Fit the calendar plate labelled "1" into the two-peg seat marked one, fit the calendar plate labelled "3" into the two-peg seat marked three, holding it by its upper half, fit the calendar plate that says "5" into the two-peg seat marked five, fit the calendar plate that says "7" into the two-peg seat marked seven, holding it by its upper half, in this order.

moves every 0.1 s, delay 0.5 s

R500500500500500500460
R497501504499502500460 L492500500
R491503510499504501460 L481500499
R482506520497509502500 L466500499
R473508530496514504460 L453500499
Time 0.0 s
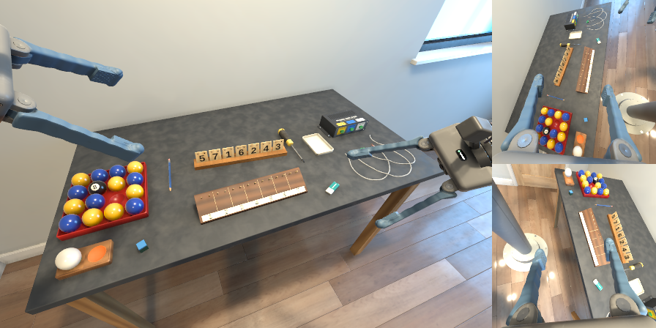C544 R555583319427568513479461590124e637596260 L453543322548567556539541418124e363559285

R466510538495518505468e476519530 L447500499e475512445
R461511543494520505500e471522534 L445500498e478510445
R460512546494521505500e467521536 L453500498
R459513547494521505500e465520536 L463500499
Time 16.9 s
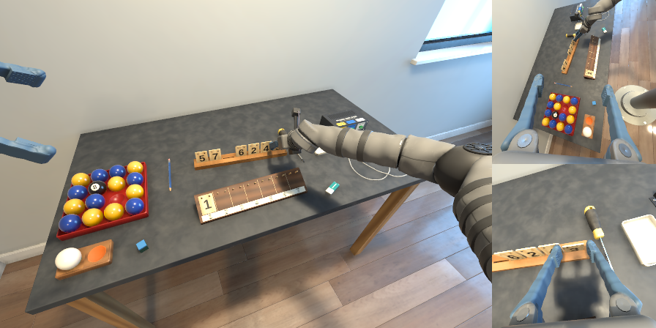C544 R531639421483569570597500524053e598570318 L423543321548567556539541418124e350565254

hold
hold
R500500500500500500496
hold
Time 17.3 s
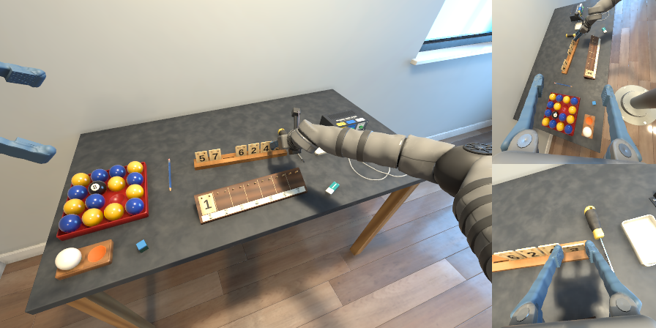C544 R531639421483569570597500524044e598570318 L423543321548567556539541418124e350565254

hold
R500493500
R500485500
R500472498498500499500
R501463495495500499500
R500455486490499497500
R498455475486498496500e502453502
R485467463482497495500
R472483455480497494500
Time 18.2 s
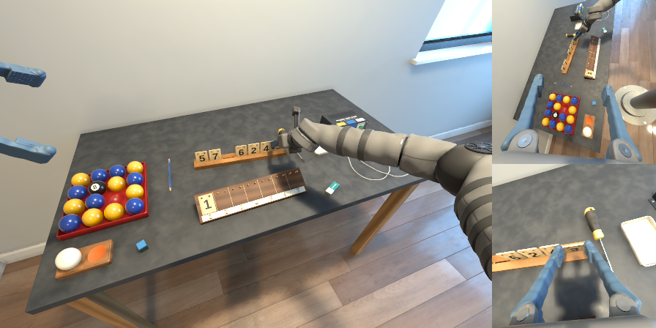C544 R531637421483569570597500524044e599569318 L423543321548567556539541418124e350565254

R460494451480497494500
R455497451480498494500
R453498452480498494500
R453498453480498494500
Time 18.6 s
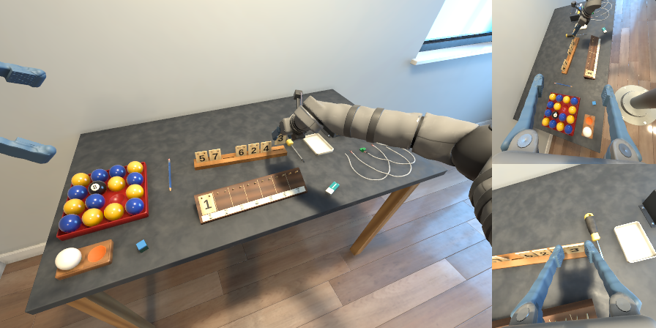C544 R531622417484575564597500525044e601557319 L423543321548567556539541418124e350565254

R453498453480497494500
R454499452481497494500
R455501451481497495500
R459505450481498495500
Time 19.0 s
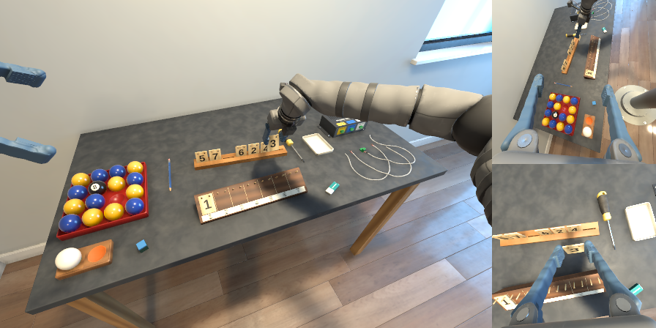C544 R520617401488589545596499528044e593546322 L424543321548567556539541418124e350565254

R469514449482498495500
R480524450485498496500
R493533459490499497500
R501536471
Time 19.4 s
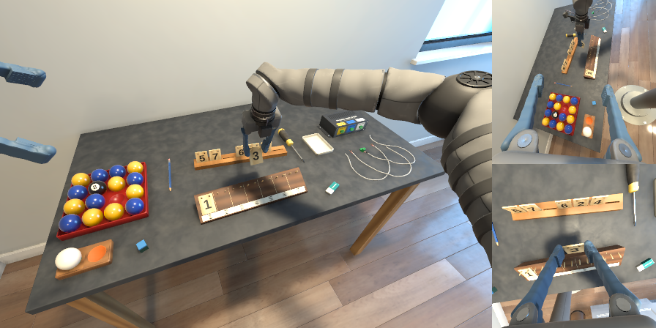C544 R503617384494597522595499531044e578541326 L423543321548567556539541418124e350565254

R503531485
R501523496
R499514502
R499508504
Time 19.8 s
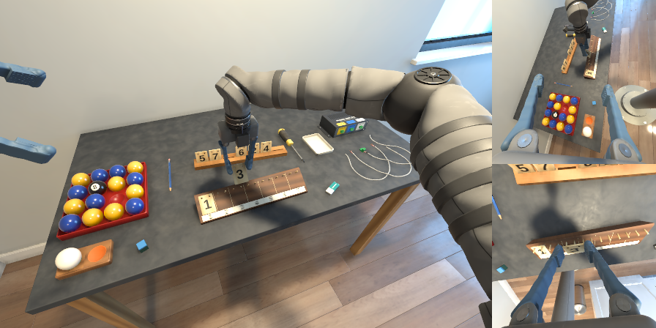C544 R492620369499600503594500533044e565542328 L423543321548567556539541418124e350565254

R499504502
hold
hold
R500500500
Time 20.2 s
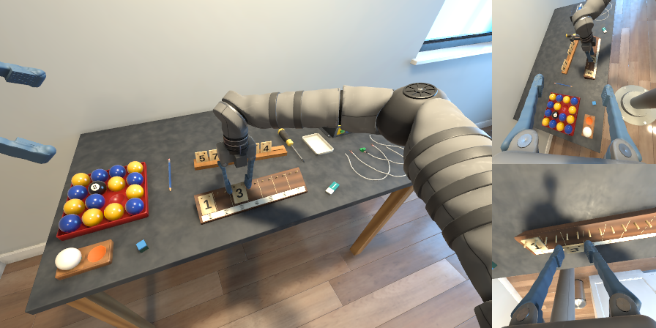C544 R492632359501600497594500534044e566548328 L423543321548567556539541418124e350565254

hold
hold
R500501501501500501500
R500503502502499501500
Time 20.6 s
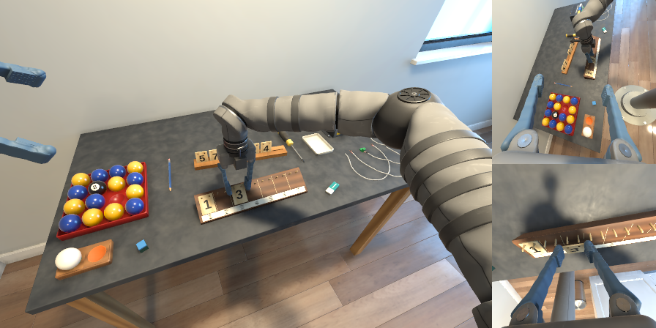C544 R491634360501600497594500534044e565549328 L423543321548567556539541418124e350565254

R500503503502499501500
R499503502
R499503502
R499503502
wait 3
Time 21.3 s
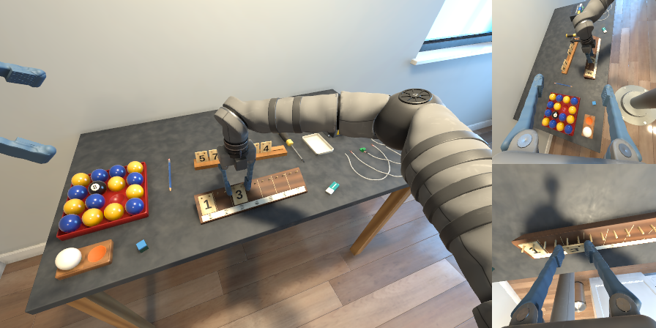C544 R491635361500600499594500535044e566550328 L423543321548567556539541418124e350565254

R500500500500500500510
R500500500500500500504
hold
hold
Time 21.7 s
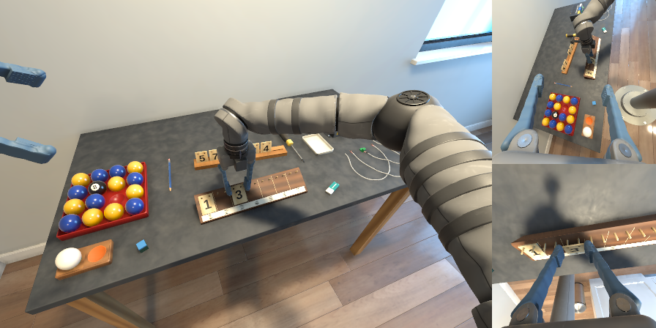C544 R491636361500600499594500535044e565551328 L423543321548567556539541418124e350565254

hold
hold
hold
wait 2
R501493498
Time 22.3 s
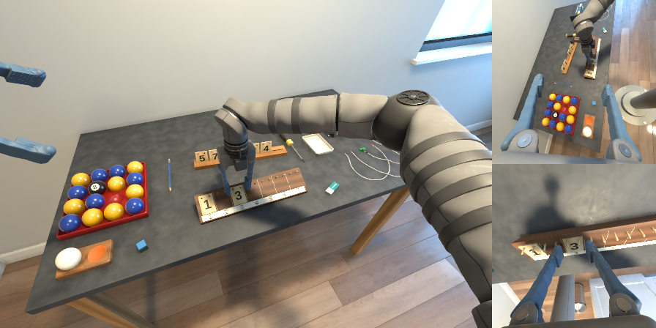C544 R491636361500600499594500535048e565550328 L423543321548567556539541418124e350565254

R501486496
R501475497502501501500
R497470503505501502500
R484475519511502503500
R469484534517502505500
R458494544520503506500
R455498548522503506500
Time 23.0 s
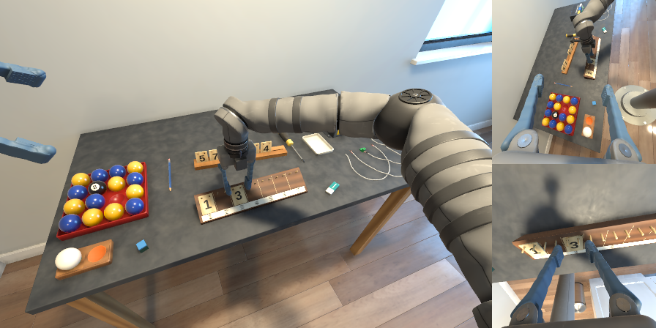C544 R491634361500600499594500535048e566549328 L424543321548567556539541418124e350565254

R454500550523503506500
R453502550523503507500
R454503549523503507500
R454503549523503507500
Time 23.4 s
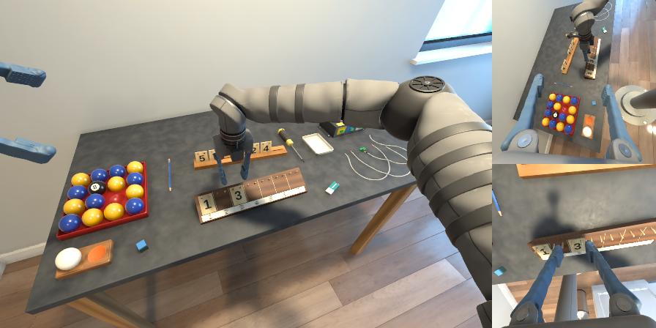C544 R488626364497600508594500533048e565545328 L423543321548567556539541418124e350565254

R455505549523503507500
R458506549523502507500
R467509542520502506500
R476511533515501504500
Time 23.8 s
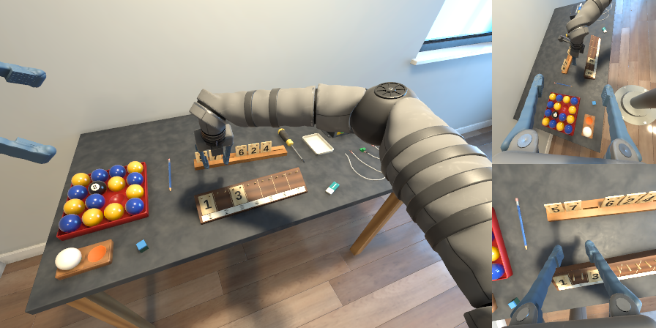C544 R471625383490593536596499529048e553548328 L423543321548567556539541418124e350565254

R486511522509501503500
R494510514
hold
hold
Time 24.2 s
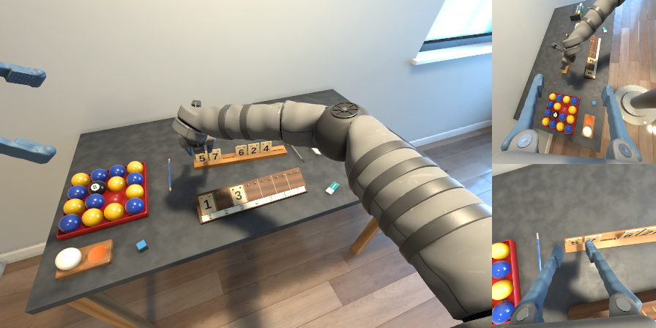C544 R455626400485579559597499525048e538556326 L423543321548567556539541418124e350565254

R500501501501500500500
hold
hold
R499505500501500500505
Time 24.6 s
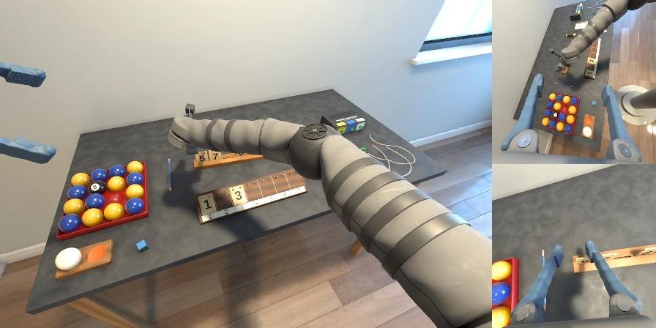C544 R448630409483571568597500524048e529563323 L423543321548567556539541418124e350565254

R499510498
R500509495
R502505493
R502501492
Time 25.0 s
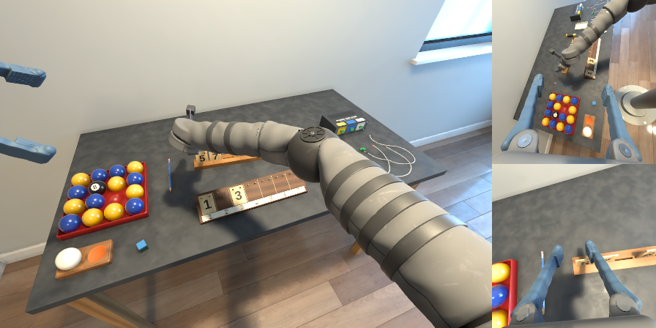C544 R448631410483570569597500524048e529564323 L423543321548567556539541418124e350565254

R502500493
R501500496
R501500498
hold
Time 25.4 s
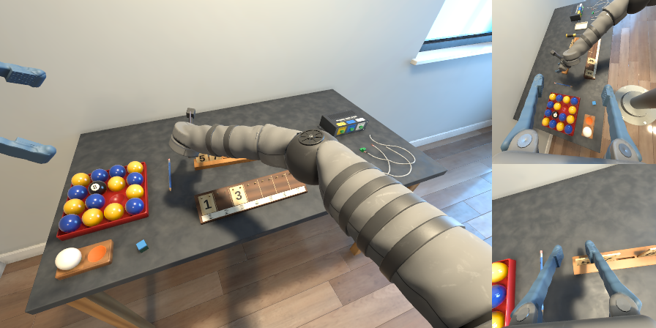C544 R448633409483569570597500524048e529566323 L423543321548567556539541418124e350565254

hold
hold
R500496500
R501492500
